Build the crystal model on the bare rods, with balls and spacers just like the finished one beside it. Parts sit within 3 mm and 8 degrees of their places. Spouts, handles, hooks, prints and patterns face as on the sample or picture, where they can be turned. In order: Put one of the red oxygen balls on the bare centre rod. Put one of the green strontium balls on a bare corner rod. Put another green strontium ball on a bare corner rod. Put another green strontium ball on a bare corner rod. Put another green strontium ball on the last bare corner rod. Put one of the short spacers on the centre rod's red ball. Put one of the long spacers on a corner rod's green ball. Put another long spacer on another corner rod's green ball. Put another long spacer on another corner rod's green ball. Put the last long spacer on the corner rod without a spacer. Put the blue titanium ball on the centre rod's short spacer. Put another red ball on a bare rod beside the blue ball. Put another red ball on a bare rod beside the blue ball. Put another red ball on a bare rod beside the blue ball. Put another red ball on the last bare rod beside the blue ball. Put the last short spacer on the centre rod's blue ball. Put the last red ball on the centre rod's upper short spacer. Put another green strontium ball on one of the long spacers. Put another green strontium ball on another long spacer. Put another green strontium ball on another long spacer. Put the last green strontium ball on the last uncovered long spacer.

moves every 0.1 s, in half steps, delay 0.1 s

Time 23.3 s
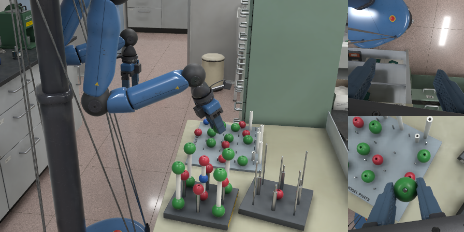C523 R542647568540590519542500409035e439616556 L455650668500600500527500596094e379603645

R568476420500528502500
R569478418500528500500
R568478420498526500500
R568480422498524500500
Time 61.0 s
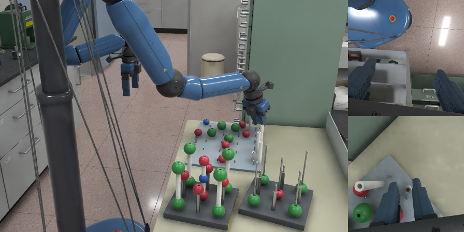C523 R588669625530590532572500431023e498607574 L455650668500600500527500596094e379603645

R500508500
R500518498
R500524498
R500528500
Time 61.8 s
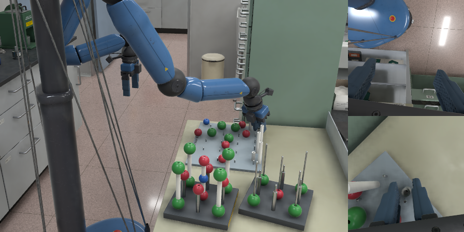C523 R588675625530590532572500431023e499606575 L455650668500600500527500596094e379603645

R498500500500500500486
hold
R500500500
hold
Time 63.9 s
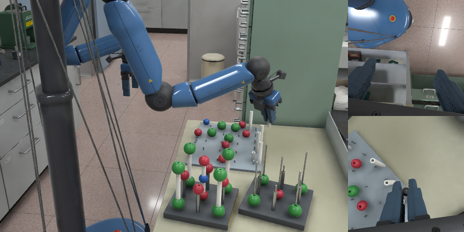C523 R585642574532590531570500429011e490612557 L455650668500600500527500596094e379603645

R495486392500504500500
R495486392
R492486393
R492484393500502502500
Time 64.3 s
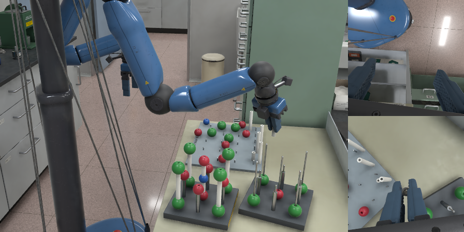C523 R583639550532590531569500428011e490612550 L455650668500600500527500596094e379603645

R493484391
R494486394498502500500
R495486400
R496488415
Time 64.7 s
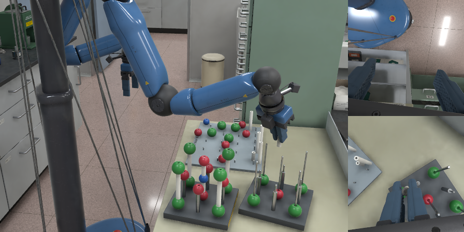C523 R582636526533590530568500427011e493609541 L455650668500600500527500596094e379603645

R495490433
R497492454500502500500
R498496473
R498498489
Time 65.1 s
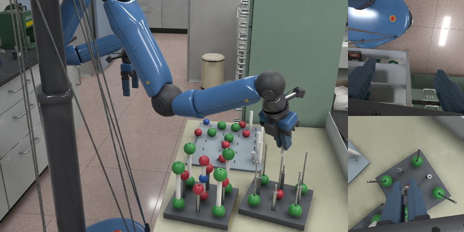C523 R581634513533590530567500426011e496607534 L455650668500600500527500596094e379603645

R499498498
hold
hold
R500506500
R498512500
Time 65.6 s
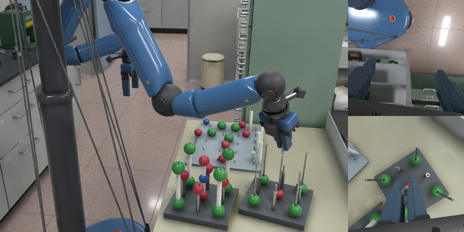C523 R581634512533590530567500426011e496606534 L455650668500600500527500596094e379603645

R498514500
R500514500
R500518500
R500526500
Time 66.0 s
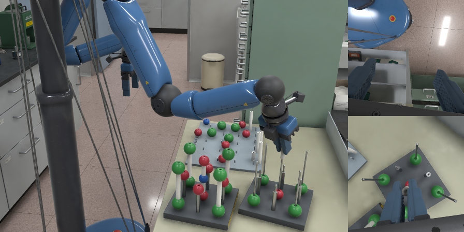C523 R580637512533590530567500426011e496607534 L455650668500600500527500596094e379603645

R500540500
R500554500
R500568500
R500576500
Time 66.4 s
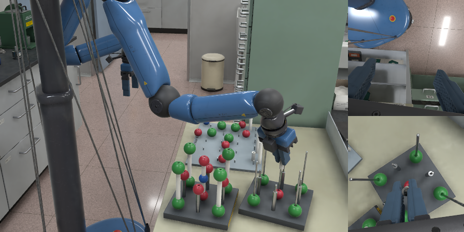C523 R580647512533590530567500426012e494608535 L455650668500600500527500596094e379603645

R500570500
R500558500
R500542500
R500526500500500500511
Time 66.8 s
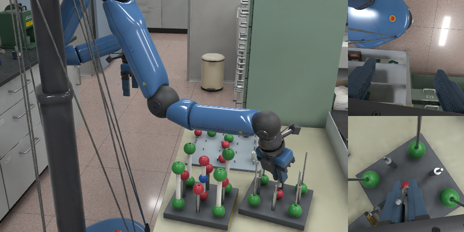C523 R580662512533590530568500426011e493608536 L455650668500600500527500596094e379603645

R500512500
R500504500
hold
hold
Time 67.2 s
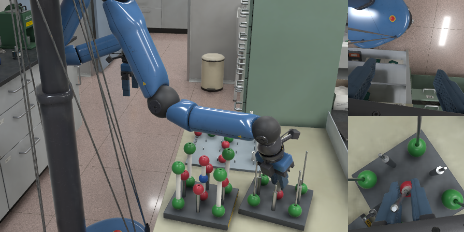C523 R580665512533590530567500426022e493608536 L455650668500600500527500596094e379603645

hold
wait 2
R500488500
R500474500
R500450500
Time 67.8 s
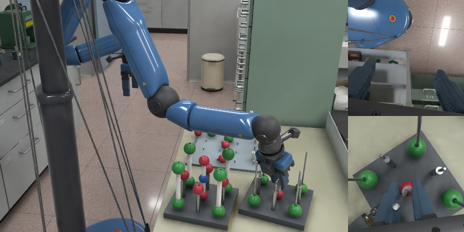C523 R581663512533590530567500426022e493608536 L455650668500600500527500596094e379603645

R498428501
R500412500
R500406502
R499414512
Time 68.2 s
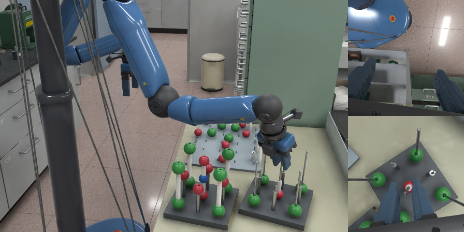C523 R580646512533590529567500426022e493608536 L455650668500600500527500596094e379603645

R500434527
R499458547
R499480566
R497504582
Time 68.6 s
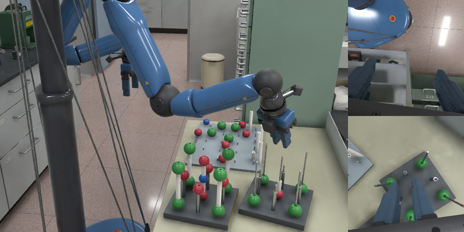C523 R580634520533590529567500426022e495608537 L455650668500600500527500596094e379603645

R497522592
R498538594500500500500
R499544592
R497546592
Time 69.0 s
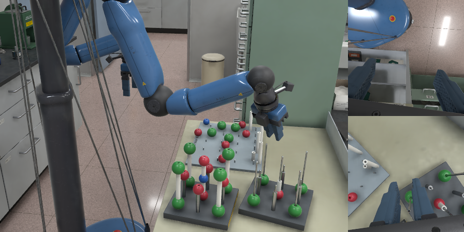C523 R580640540532590529567500426022e490612545 L455650668500600500527500596094e379603645

R495546589
R498546586
R499542582
R496536569
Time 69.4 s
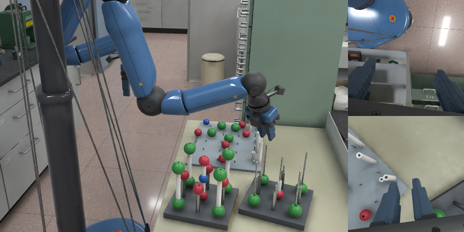C523 R579650560532590529567500426022e483614553 L455650668500600500527500596094e379603645

R498528553
R498518536
R499510520
R500504508
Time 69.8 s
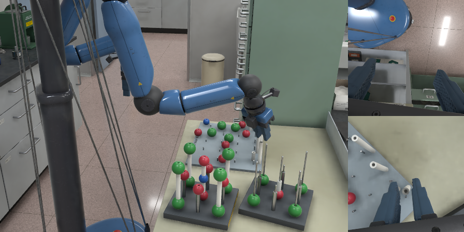C523 R579655570533590529567500426022e481615556 L455650668500600500527500596094e379603645

hold
hold
R500508500
R500518500
